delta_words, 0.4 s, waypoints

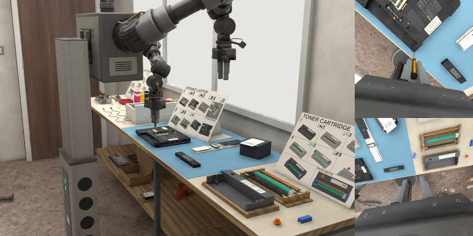R 195 216 1611, 0 100 0, 48 0 -88, 30. L -117 503 1971, 0 100 0, 84 0 -54, 14. Base. Camera 1457, 0 24 97, 100 0 0

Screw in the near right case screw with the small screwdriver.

R away 1 L left 2 down 2 away 3 cw 55 close 14 B500500500
